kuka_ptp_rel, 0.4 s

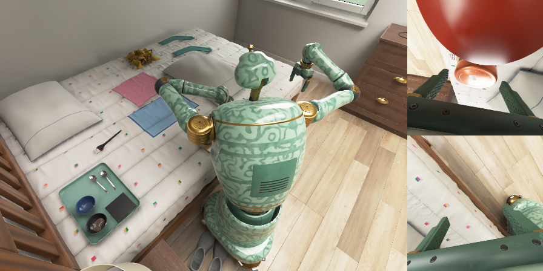R joints 125 80 -71 110 159 -147 -6, 518 -431 209, -1 -1 -100, -99 -13 1, 104. L joints 127 28 -102 134 80 -68 74, 496 -20 92, 27 -48 -83, 87 50 -1, 100. Torso joints 18. Base. Camera -358 357 923, 63 -15 -76, -21 -98 2

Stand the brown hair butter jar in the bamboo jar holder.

R: PTP_REL {A1 -0.54, A2 -0.01, A3 0.10, A4 -0.01, A5 -0.60, A6 0.52, A7 -0.49}
L: PTP_REL {A1 10.36, A2 7.50, A3 3.35, A4 6.55, A5 13.01, A6 0.47, A7 -2.94}
SET_torso({t1 1.7})
